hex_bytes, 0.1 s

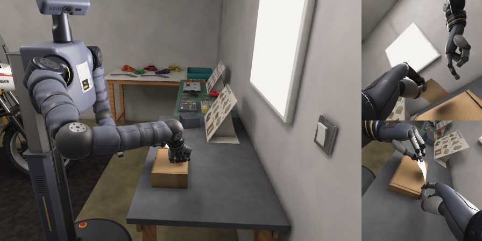R -11 548 868, -3 100 -8, 30 9 95, 0, tips 33 78 95, 29 110 121, 5 40 64, -10 37 59, -22 37 55. L -52 522 1028, 91 40 -3, -40 91 2, 0, tips 14 -42 124, 20 -52 126, 3 -52 125, -12 -46 121, -28 -49 109. Base. Camera 1487, 1 37 93, 100 -2 0

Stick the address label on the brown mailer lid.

82487E7EE800800800FFF8008008008008008008008008008008008008008008007FB864801800800800FFF7F28027F7800800800800800800800800800800800800800800800
